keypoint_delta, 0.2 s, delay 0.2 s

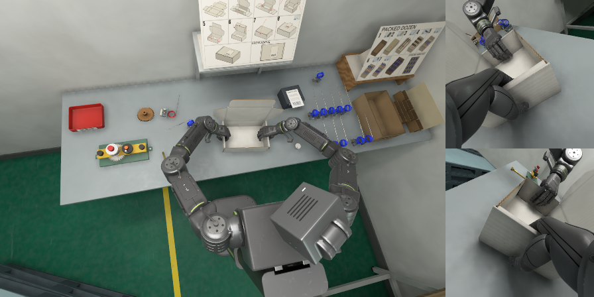R 345 1116 402, -9 99 -13, -100 -9 2, 25, tips 12 20 104, 18 58 105, 3 58 105, -10 59 102, -24 61 92. L 108 1103 390, 7 99 -13, -99 5 -13, 8, tips 14 -31 102, 20 -50 106, 4 -52 104, -11 -54 101, -23 -54 92. Base. Camera 1133, 9 95 29, 100 -9 0

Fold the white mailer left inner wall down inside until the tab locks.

R501506500495499495504500495t500500500i500500500m500500500r500500500l501500500 L493509499522500503508498501t501482493i496517493m500504499r501503499l500503499 B500500500
